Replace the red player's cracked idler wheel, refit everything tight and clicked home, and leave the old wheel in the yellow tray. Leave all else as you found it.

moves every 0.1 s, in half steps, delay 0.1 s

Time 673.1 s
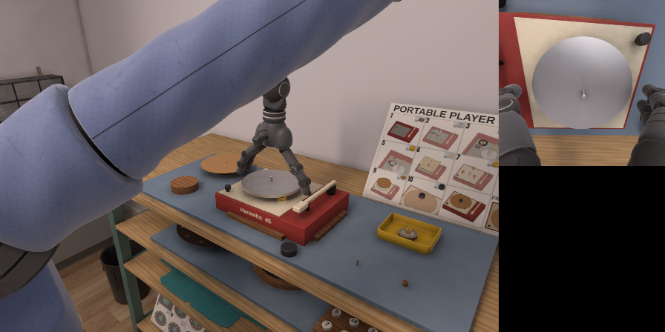C523 R508603473498600502425497566152t500388663i515610665m485610665e537478371

R497464501
R489466512
R480472530
R466482557e471492560
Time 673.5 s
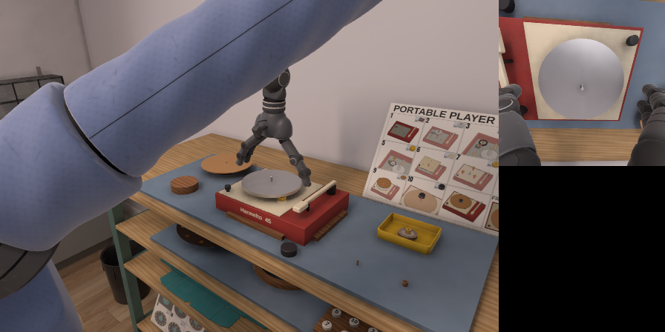C523 R507597474497600503425496566152t500388663i515610665m485610665e535476370

R454492582498500499500e462496585
R444498597e454504600
R439498604e451510602
R440498604e446512601
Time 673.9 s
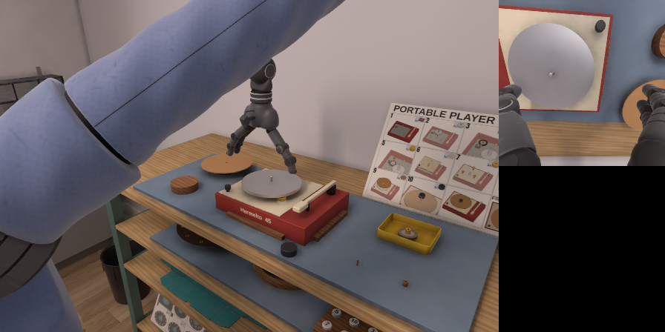C523 R498595490498600501425497566152t500388663i515610665m485610665e527474387

R441496602501500498500e441514598
R441498602e437518597
R440498604e432520594
R441502605e429524595
